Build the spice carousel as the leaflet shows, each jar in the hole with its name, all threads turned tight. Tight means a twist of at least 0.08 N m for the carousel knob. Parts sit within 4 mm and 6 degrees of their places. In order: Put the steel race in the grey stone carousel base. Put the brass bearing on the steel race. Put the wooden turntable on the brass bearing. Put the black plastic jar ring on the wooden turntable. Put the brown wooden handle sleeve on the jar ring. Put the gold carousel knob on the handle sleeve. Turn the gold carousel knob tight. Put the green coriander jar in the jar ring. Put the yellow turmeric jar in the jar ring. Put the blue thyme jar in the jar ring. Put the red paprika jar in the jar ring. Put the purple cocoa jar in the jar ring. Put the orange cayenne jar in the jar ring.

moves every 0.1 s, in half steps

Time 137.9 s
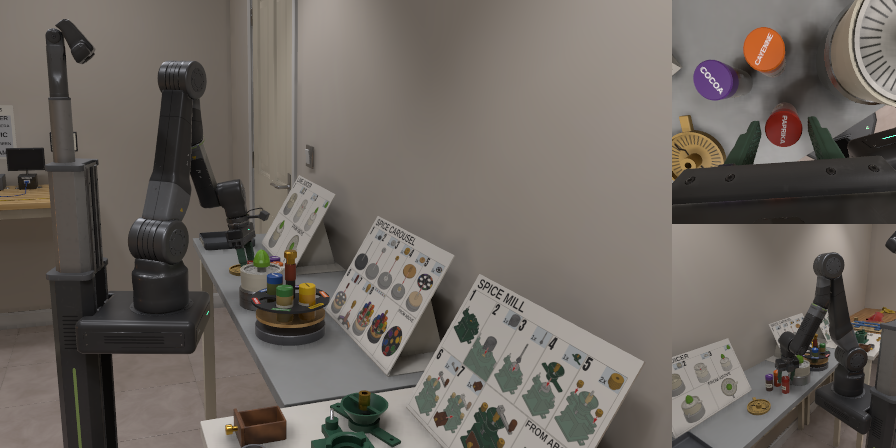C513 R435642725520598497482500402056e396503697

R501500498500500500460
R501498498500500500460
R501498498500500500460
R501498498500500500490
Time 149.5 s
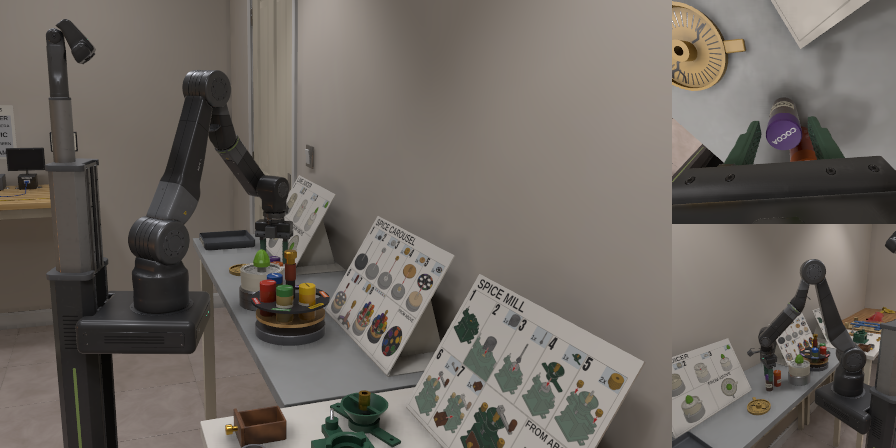C513 R453642740500600500598500482056e411509705

R499500497
R499500497500500500460
R499500497500500500460
R499498497502500501460
hold
R501498498500500500460
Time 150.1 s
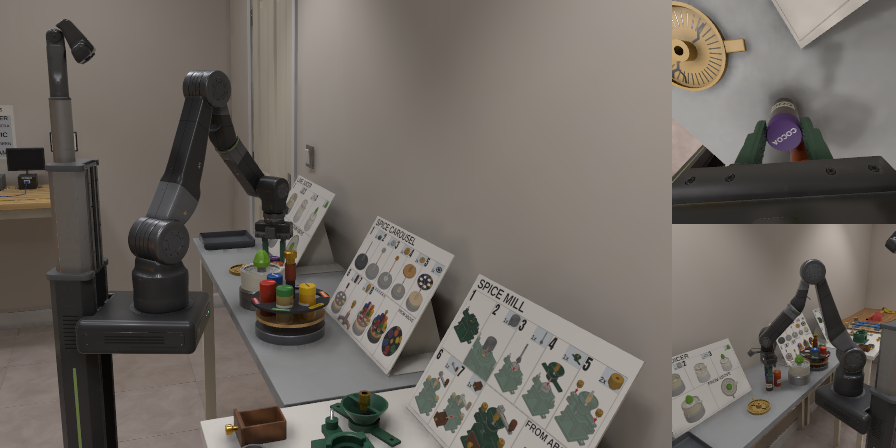C513 R453642740500600500598500482040e411509705

R501498498500500500490
R499498497500500500490
R499498497500500500490
hold
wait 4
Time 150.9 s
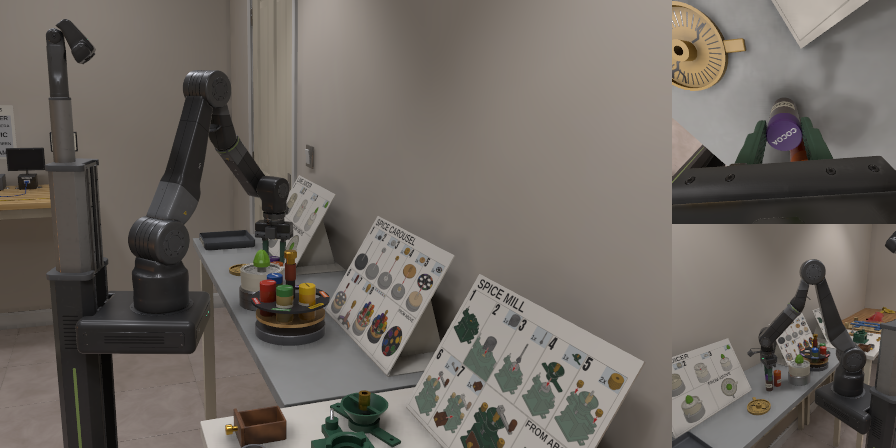C513 R453642740500600500598500482040e411509705

R499476497
R499452497
R499436497
R501428498
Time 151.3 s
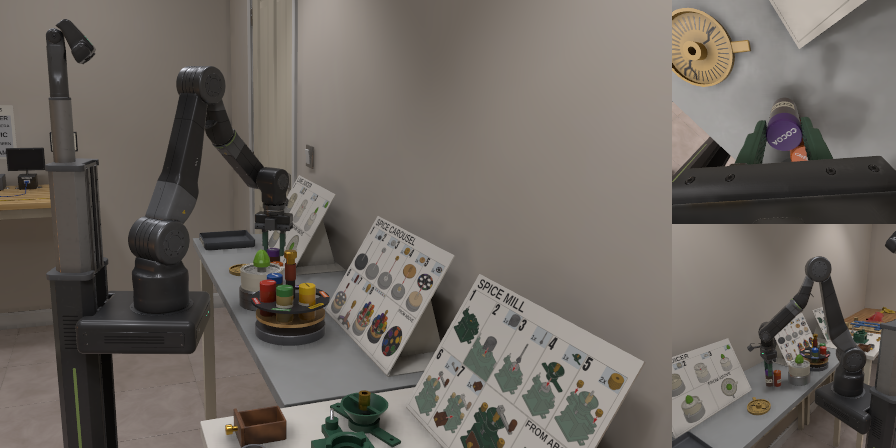C513 R453634739500600500598500482040e407506699

R501416496
R501408490
R505406472
R513410454
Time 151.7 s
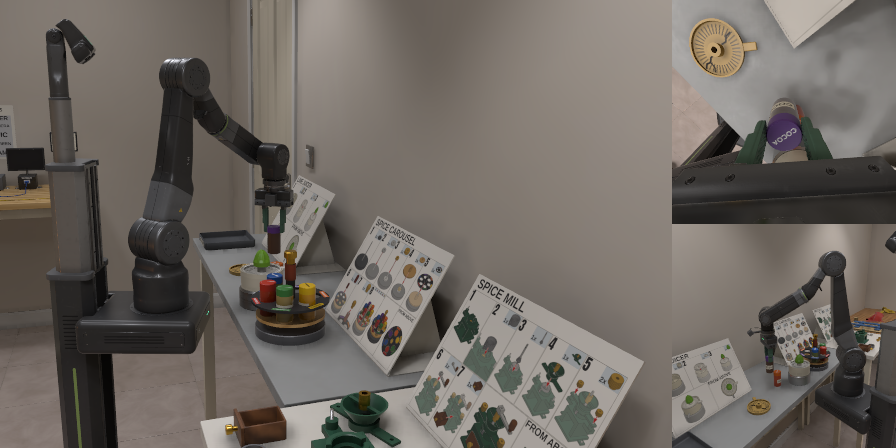C513 R453617738500600500598500482040e399501686

R518424430
R524442411
R529460398
R530474394
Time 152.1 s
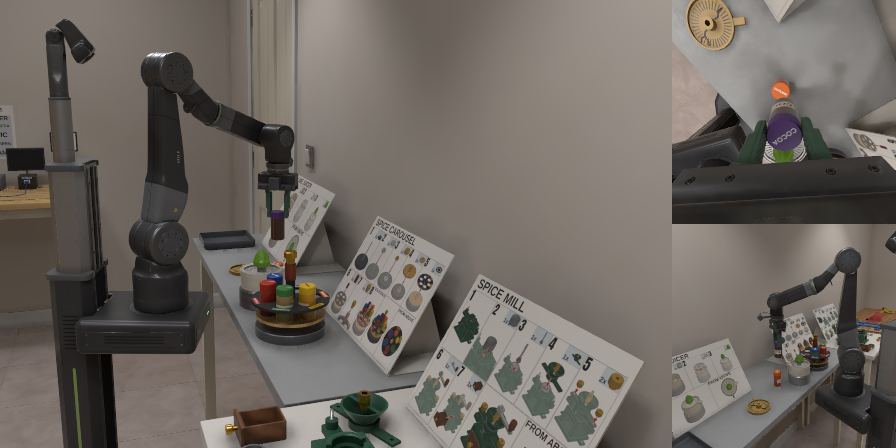C513 R458601718500600501598501482040e391498672

R531484392
R531492390
R532498388
R532502388
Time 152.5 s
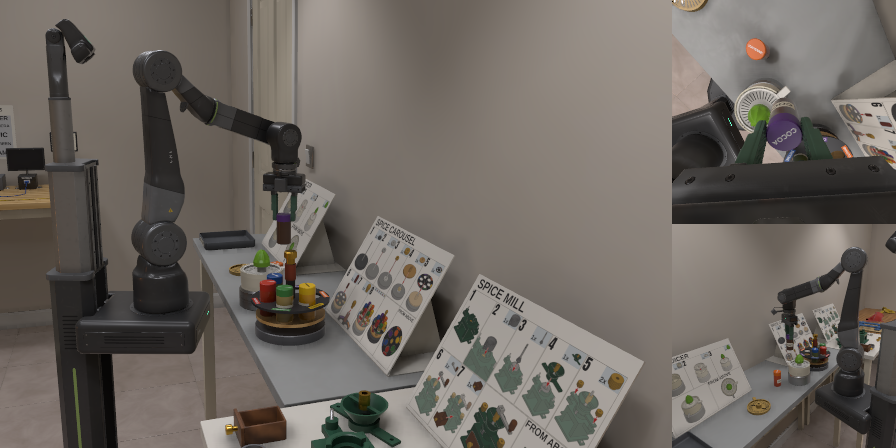C513 R464598698500600501598501482040e388498667

R531504390
R531506390
R532510393
R531512399
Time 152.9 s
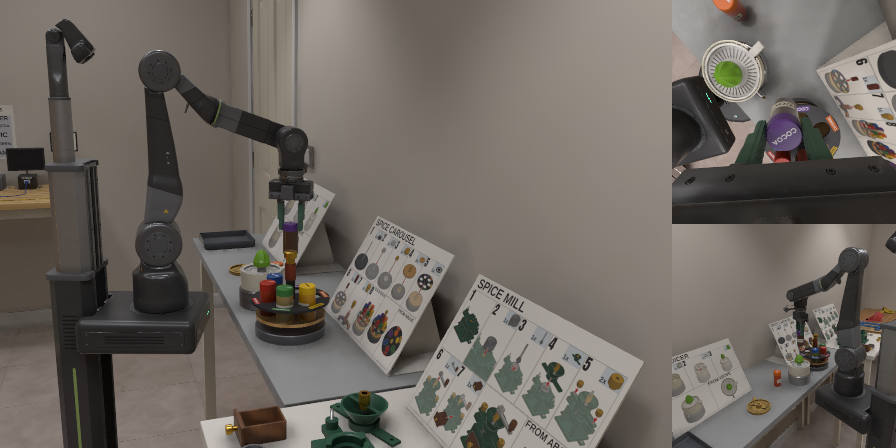C513 R472599670500600501598501482040e390498667

R525516418
R517518440
R509518465499498497500
R503514484
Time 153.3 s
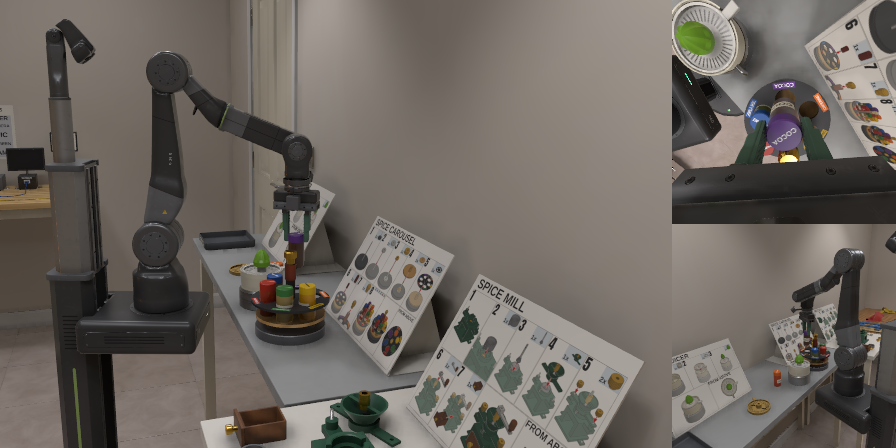C513 R476603657500600501598500482040e396498666

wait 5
R499500502
hold
hold
hold
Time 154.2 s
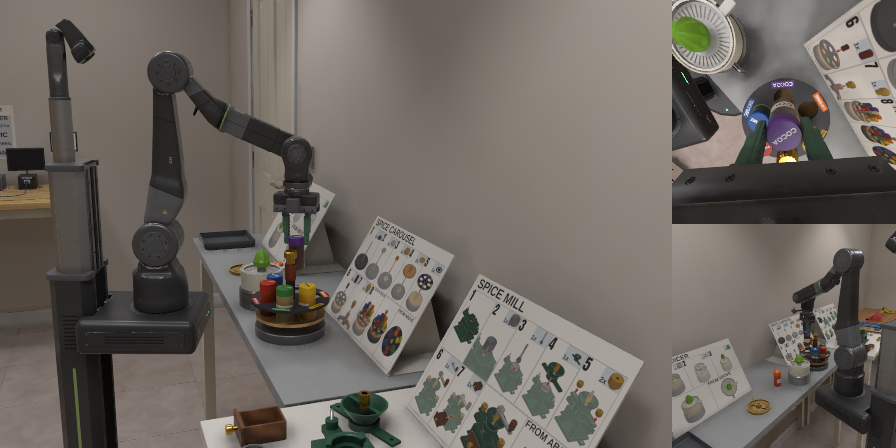C513 R476604656501600500598499482040e396498666

R498522499500502500500
R498546499
R500558500
R500556500
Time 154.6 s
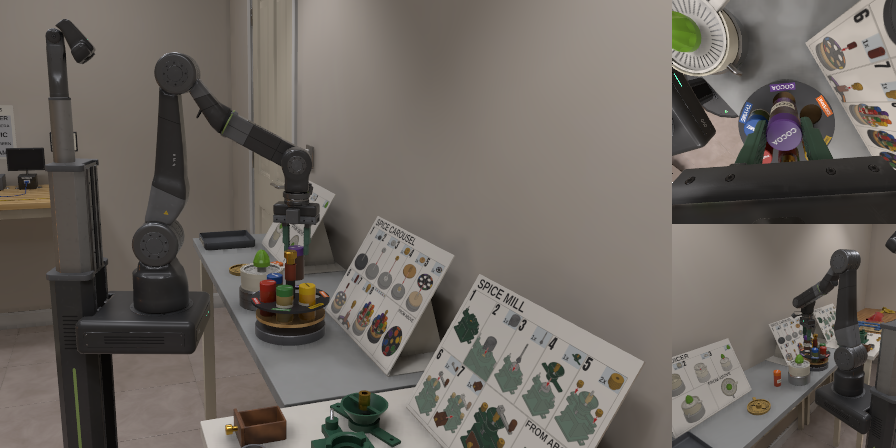C513 R476613656500600500598500481040e402499667

R498546499499500502500
R498536499
R498540499
R497544501
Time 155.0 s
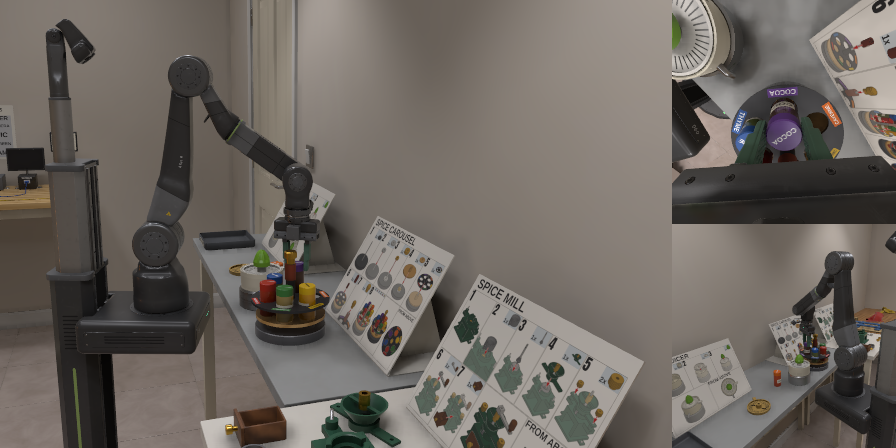C513 R476621656500600500598500482040e410501667

R500534500
R498522499
R498510499
hold
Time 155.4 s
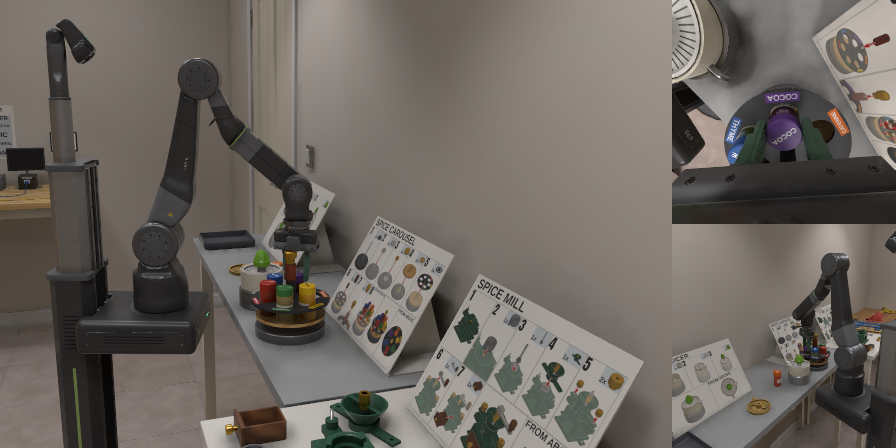C513 R476629656500600500598500481040e414502668

hold
R498500499500500500510
R498500499500500500509
hold
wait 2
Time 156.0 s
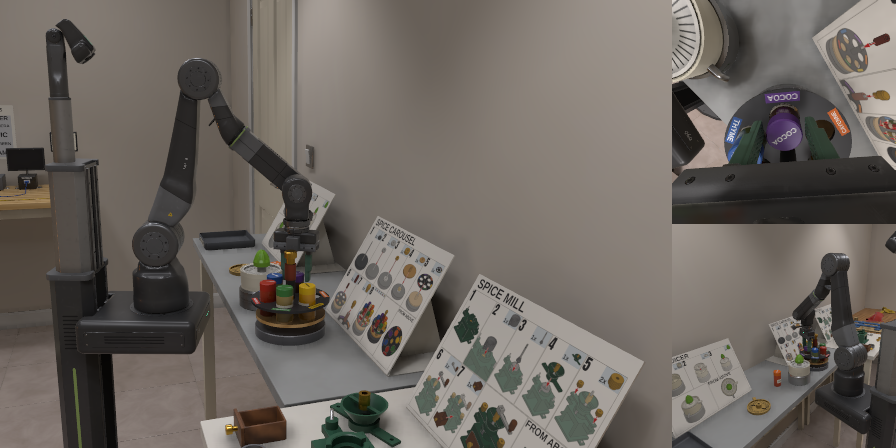C513 R476629656500600500598500482049e414502668

hold
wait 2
R499476502
R499452502
R498440506500502500500
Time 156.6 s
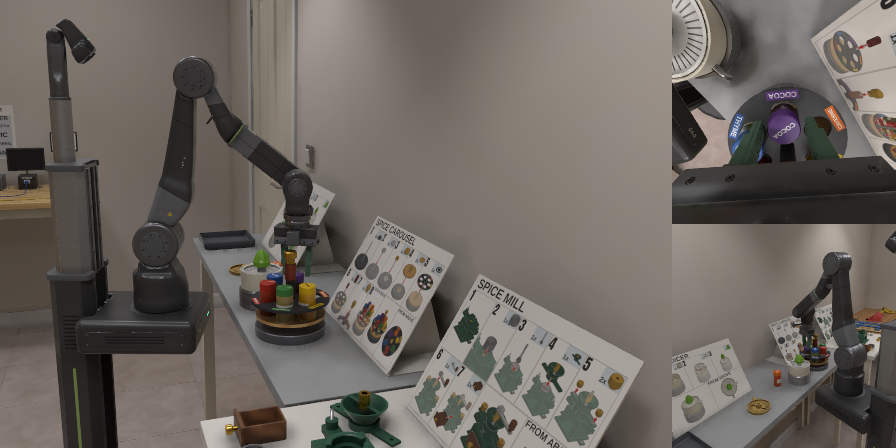C513 R476623656500600500598500482049e410501667

R494442511500506500500
R490452532500514500500
R483464560500526500507
R475474584500536500500
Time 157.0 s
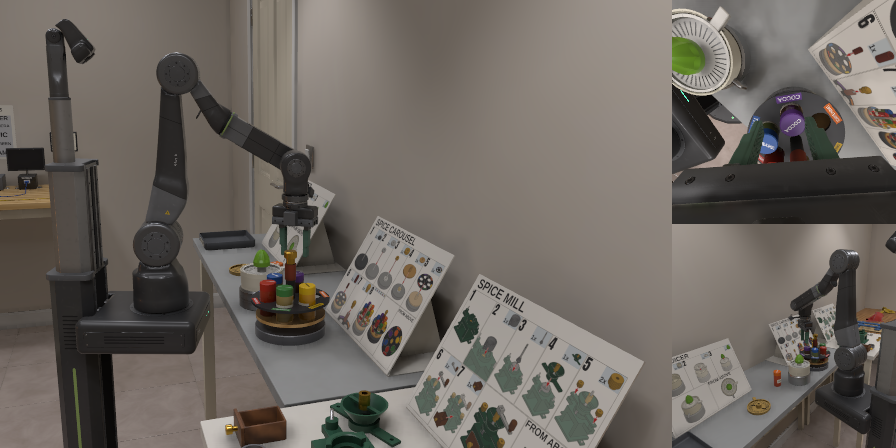C513 R474614662500600500596500473049e400499668

R469482601500544500500
R469490610500550500500
R468496612502550501500
R468502614502550501500
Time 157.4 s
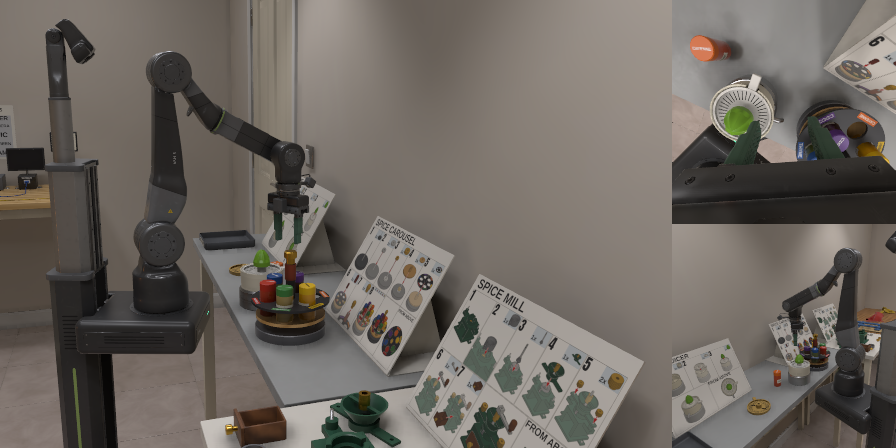C513 R467610687500600499579499438056e394498670

R468508612502550501500
R469520610502548501500
R470534606502546501500
R474554594502542501500
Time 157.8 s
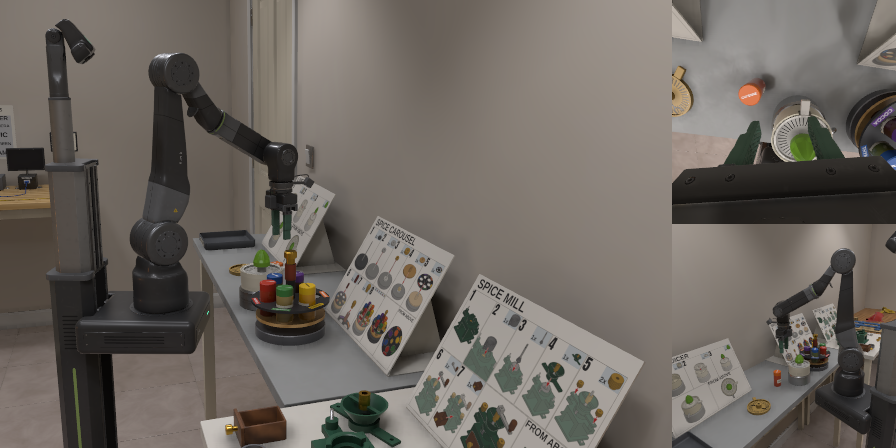C513 R460614712500600499551499414056e397499676

R479570579503534499500
R485572552503522499500
R491562527502512501500
R497544510502506501500
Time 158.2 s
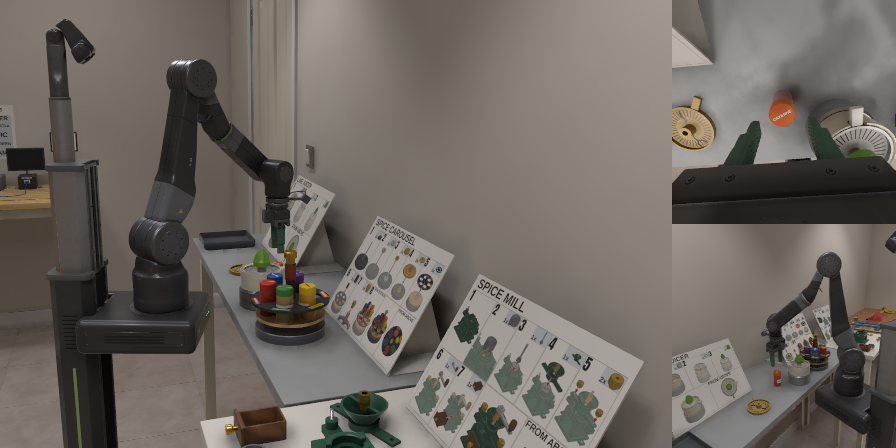C513 R457629724500600499534499406056e405502689

R499526502
hold
hold
hold
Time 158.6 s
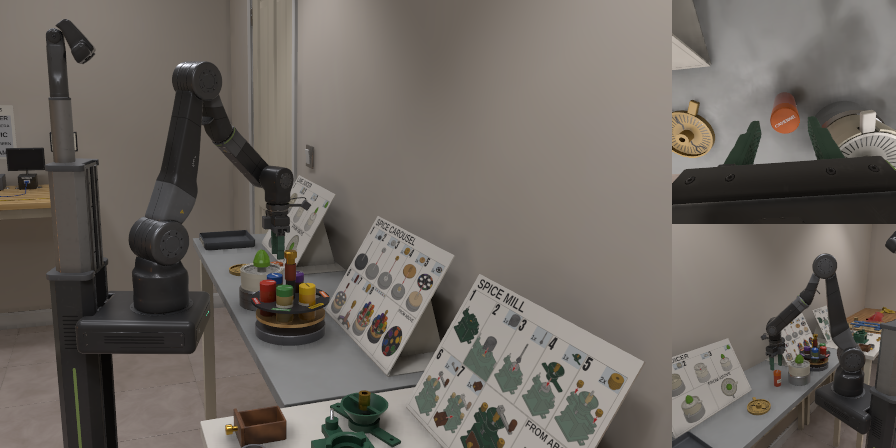C513 R457632725500600500533500406056e407503691

hold
hold
R499500497
R499500496
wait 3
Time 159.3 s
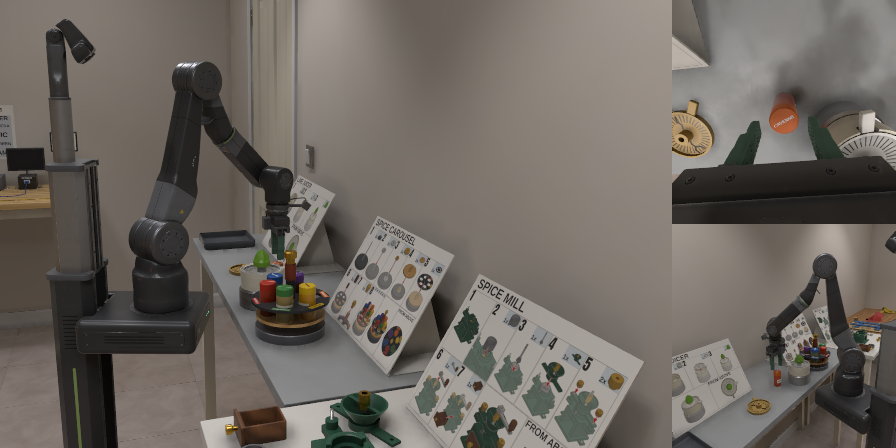C513 R457632724500600500533500406056e407503691

R498516499
R498532499
R499538497
R499534497
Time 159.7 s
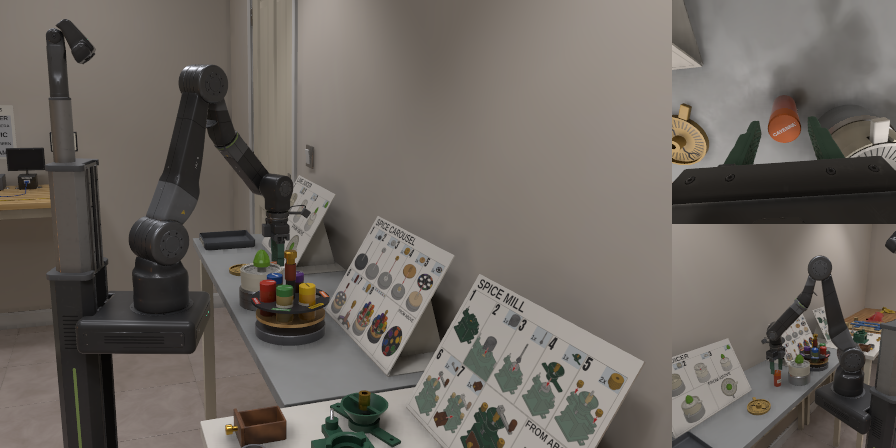C513 R457639724500600500534500406056e410505695

R499524497
R501514498502502501500
R499506497
hold
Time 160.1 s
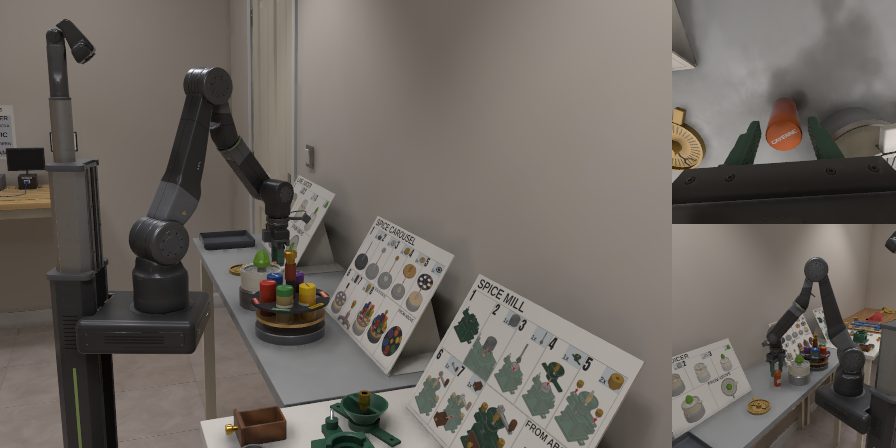C513 R457642724500600500533500405056e413507698

hold
R500500500500500500460
R501500498500500500460
R501498498500500500460
R499498497500500500460
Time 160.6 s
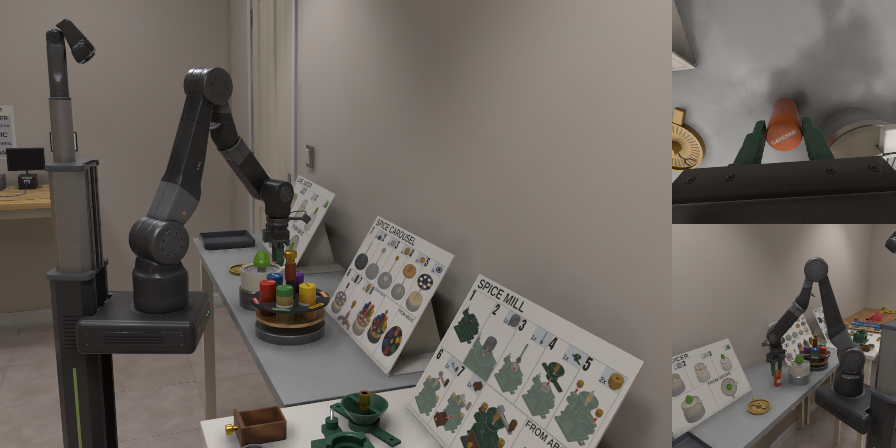C513 R457642724500600500533500405040e413507698

R498498499500500500490
R498498499500500500490
R501498498500500500490
hold
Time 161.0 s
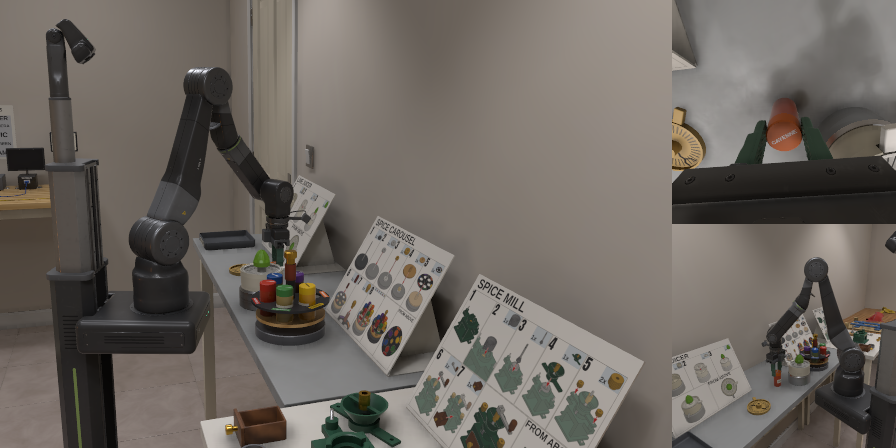C513 R457642724500600500533500405040e413507698

hold
hold
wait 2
R499476497
R499448497
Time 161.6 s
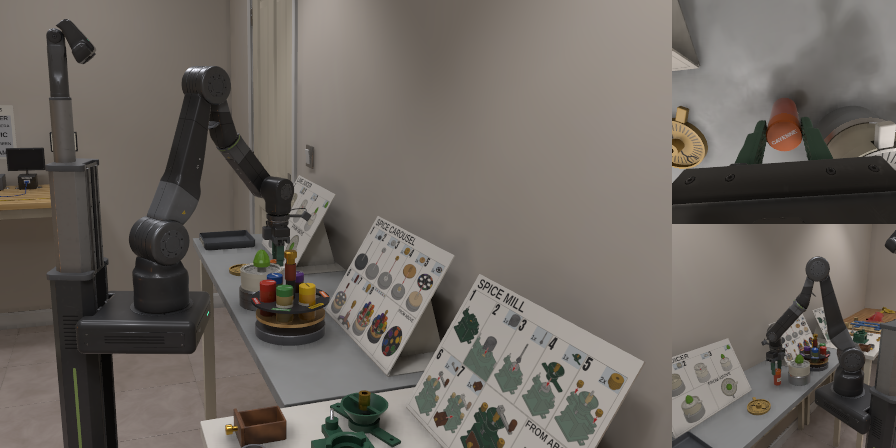C513 R457639724500600500533500405040e412506696

R499424496
R501408492
R504398480
R511396466
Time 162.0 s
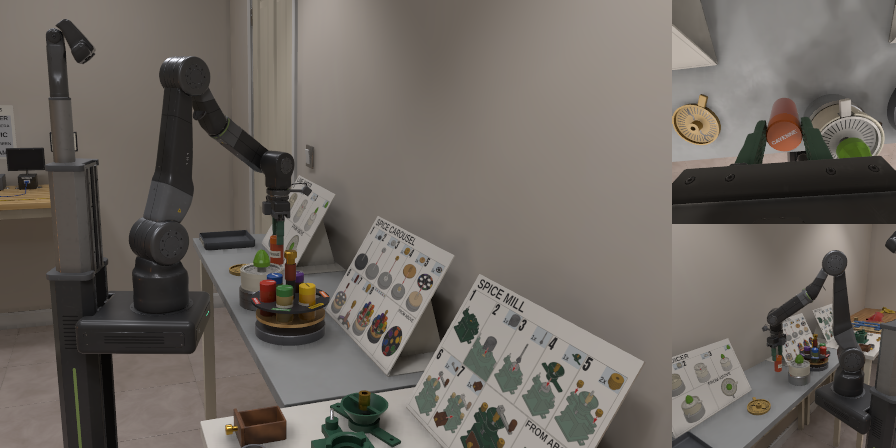C513 R458621722500600500533500405040e401501683

R522404446500498500500
R529418430
R535438412
R538456401
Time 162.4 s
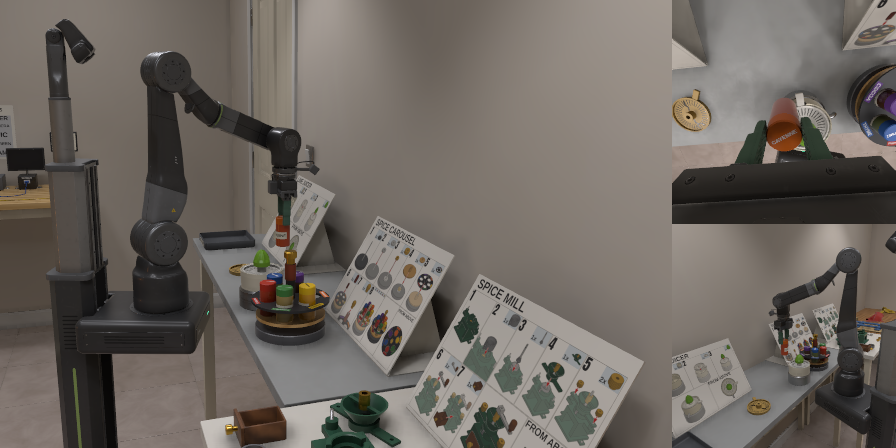C513 R464602705500600501533501406040e392498671

R542472396
R543484394
R543494392499500497500
R544500390
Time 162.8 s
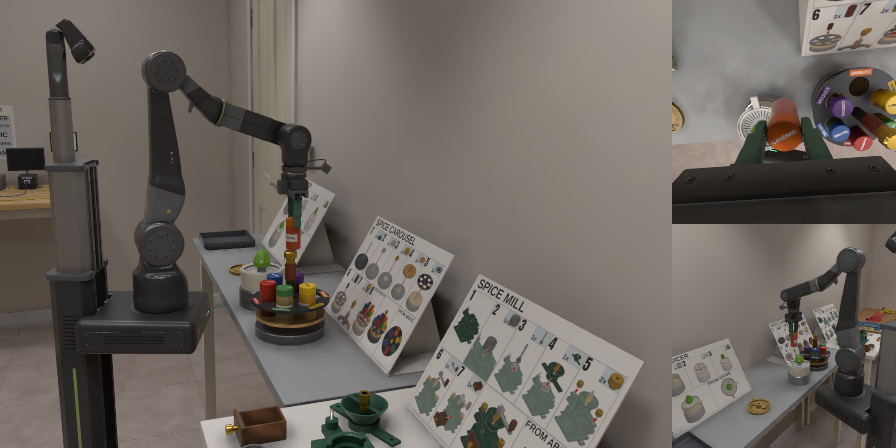C513 R474598681500600501533501406040e391498668

R544502390
R543506392
R543510394
R541514398
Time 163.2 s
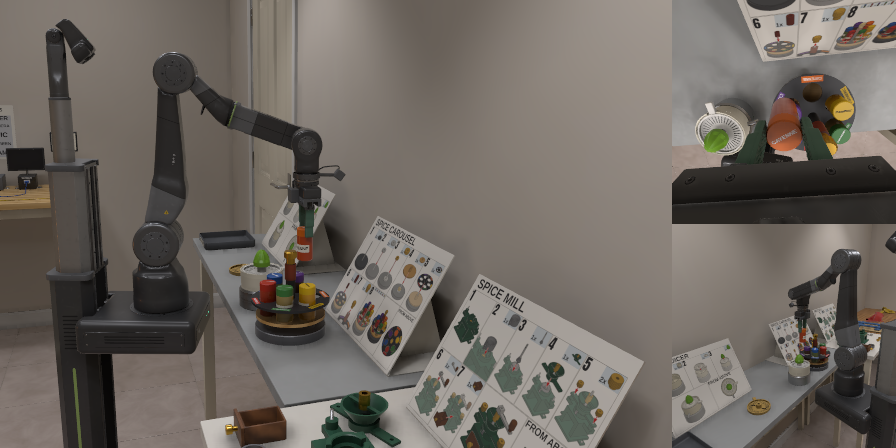C513 R482599661500600501533501406040e399499667

R533518416
R523520440
R514516464
R505512485
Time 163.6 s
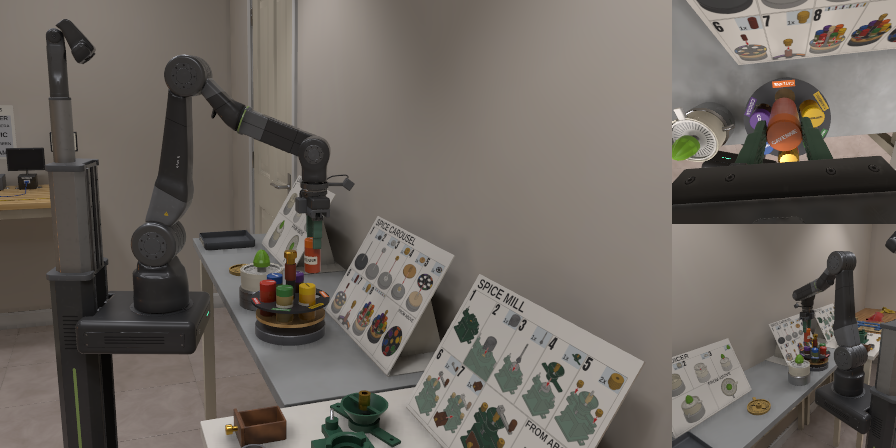C513 R487603646500600500533500406040e408500665

R501508496
hold
hold
R498498499
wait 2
R497498501
hold
R497498501
hold
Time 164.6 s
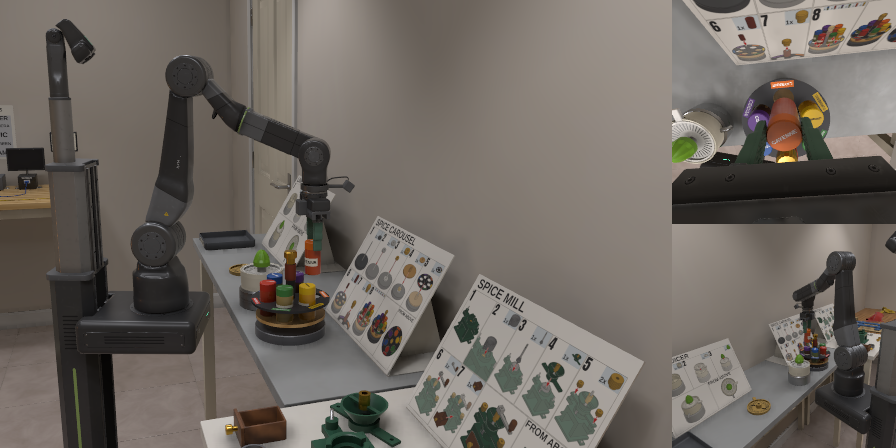C513 R487604646500600500533500406040e408500664

hold
R497522501
R497546503
R499556502
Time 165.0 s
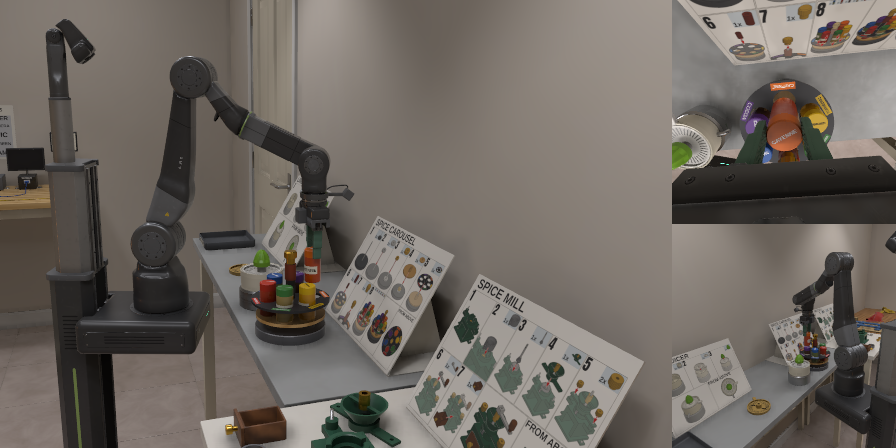C513 R487611647500600500533500406040e411501664

R497556501
R498546499500500500500
R498536499
R497538501
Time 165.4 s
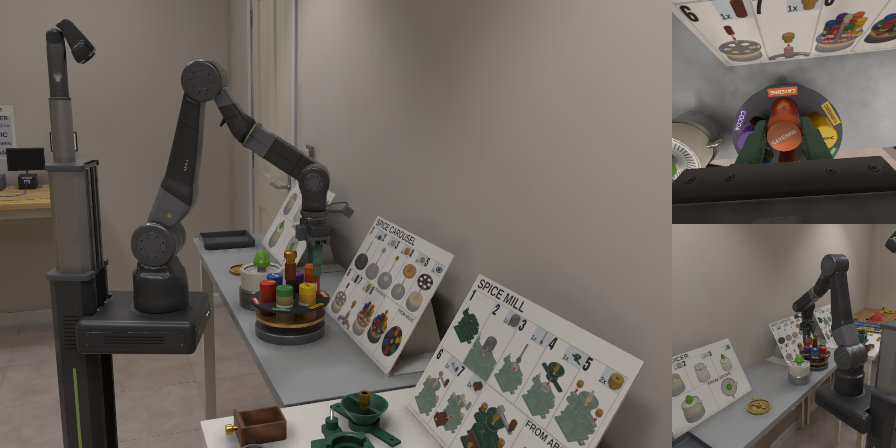C513 R487621646500600500533500406040e418503664

R497544501
R500536500
R498522499
R496508501
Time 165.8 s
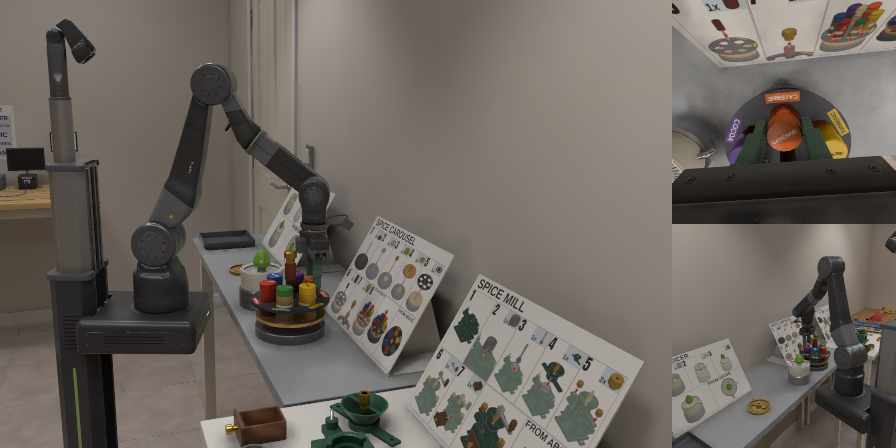C513 R487628647500600500533500406040e423505664

hold
hold
R500500500500500500510
R500500500500500500509
hold
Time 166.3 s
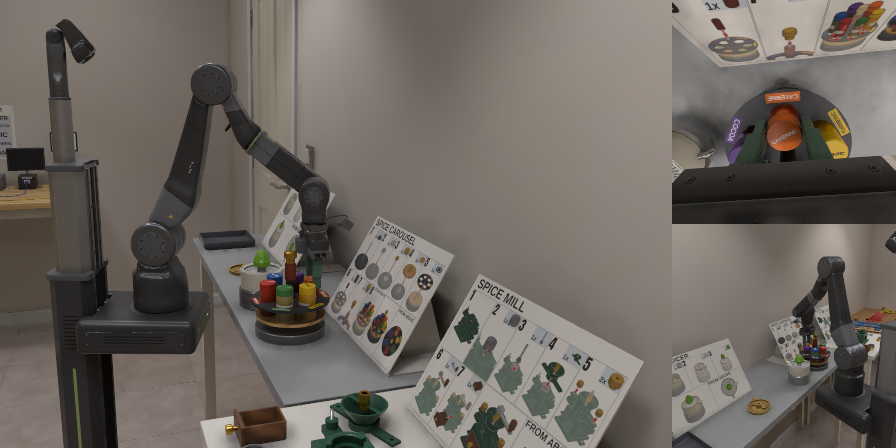C513 R487629647500600500533500406041e424505664

hold
hold
hold
R495474503
R491448508
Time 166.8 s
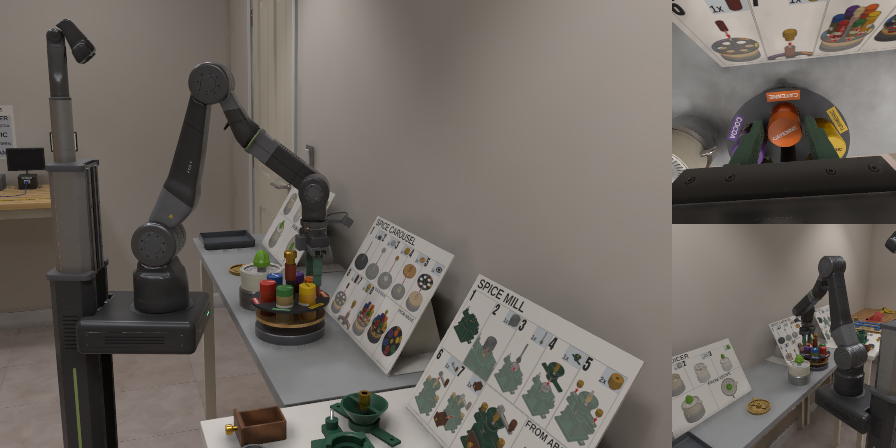C513 R487625647500600500533500406049e422504664

R481428521
R472416535
R461410550
R451414560
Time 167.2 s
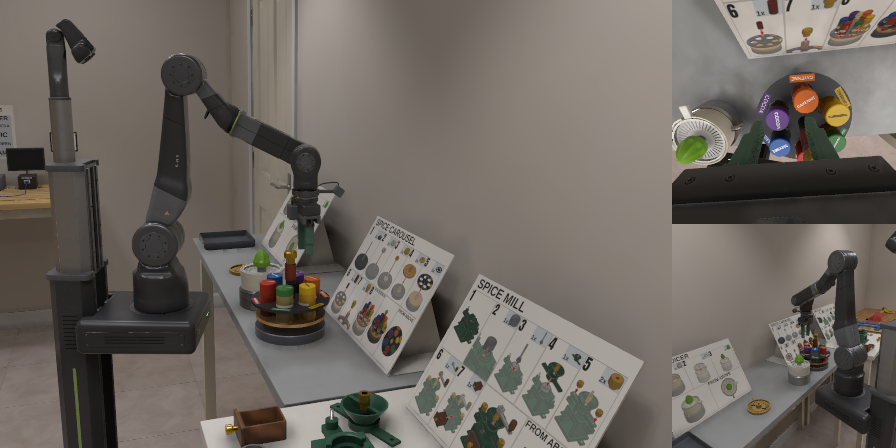C513 R482609654501600500533500406049e405500666

R444434568
R440458575
R435482584
R432496587
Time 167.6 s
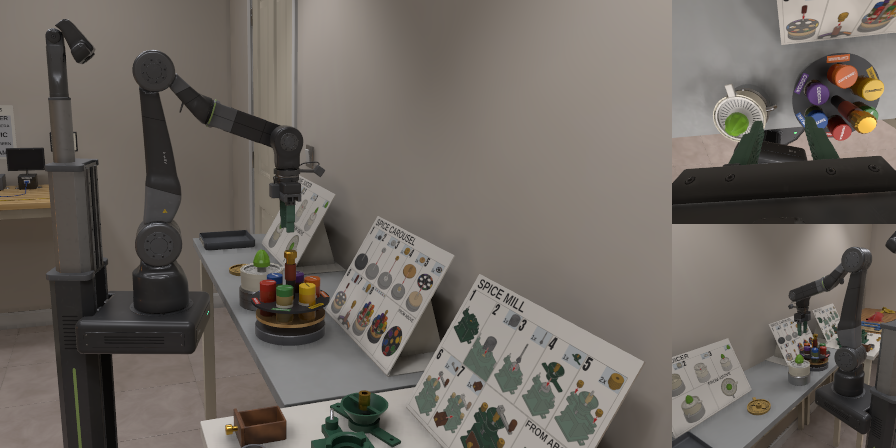C513 R467599673501600500533499406049e386498666

R437500578
R451500562
R468502540
R482502524
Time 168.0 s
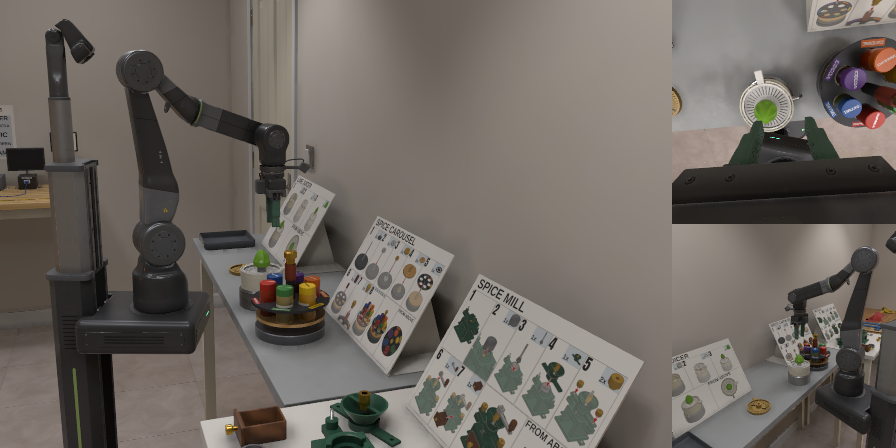C513 R457599685501600500533499406049e378498662

R493502510
hold
hold
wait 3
R502500501
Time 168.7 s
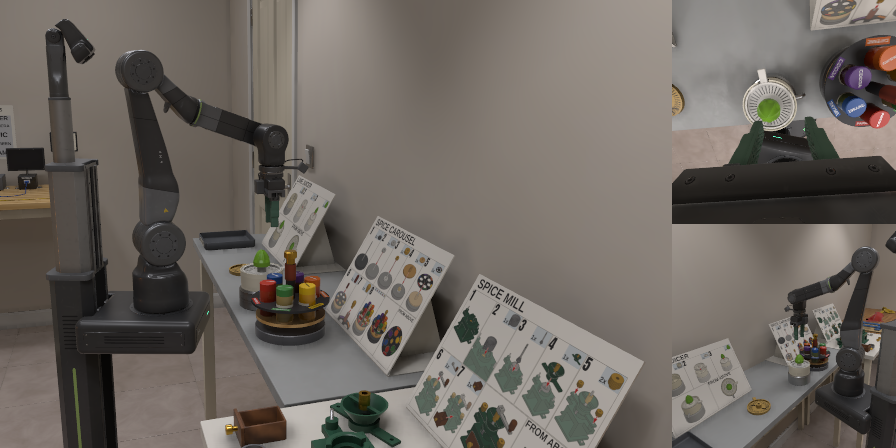C513 R457599686500600500533500406049e378498662

hold
hold
hold
hold
